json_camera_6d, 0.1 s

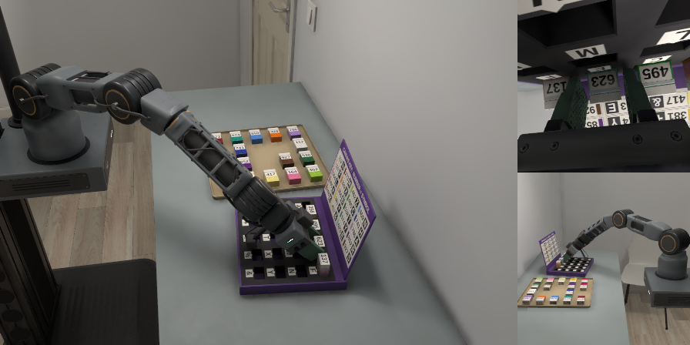R 119 160 1059, 67 56 48, -8 -59 80, 43. Base. Camera 804, 2 -81 -59
{"arm": {"position": [0.119, 0.160, 1.059], "rotation": [-0.738, 0.575, 0.353, -0.078, -0.592, 0.802], "gripper": 0.043}, "base": [0.000, 0.000, 0.000]}

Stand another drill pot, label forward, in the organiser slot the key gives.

{"arm": {"position": [0.118, 0.160, 1.059], "rotation": [-0.738, 0.575, 0.353, -0.078, -0.592, 0.802], "gripper": 0.043}, "base": [0.000, 0.000, 0.000]}
